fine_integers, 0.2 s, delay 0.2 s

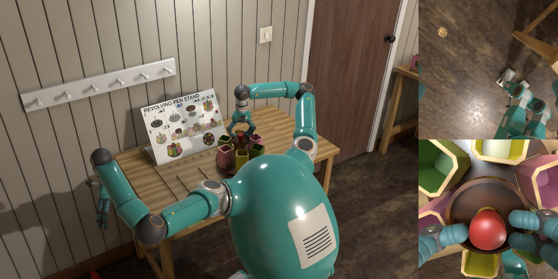R 437 -167 964, 1 1 -100, -37 -93 -1, 36, tips 0 -27 130, 12 26 131, -12 26 130. L 262 548 1009, 0 0 -100, 61 -79 0, 126, tips 0 75 145, 12 -74 147, -12 -74 147. Base. Camera -827 817 1998, 71 -45 -55, -56 -83 -3
43680,-16711,96384,-30732,5936,-193,3576,0,-2679,12973,1151,2615,13099,-1151,2599,13038,26163,54814,100929,29723,10098,68,12610,0,7514,14545,1152,-7403,14656,-1151,-7403,14656,0,0,0

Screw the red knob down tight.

43693,-16715,96273,-30265,-7994,-189,3578,0,-2669,12978,1151,2625,13090,-1151,2610,13029,26160,54818,100904,29727,10099,61,12610,0,7514,14544,1152,-7403,14656,-1152,-7403,14656,3,-7,1
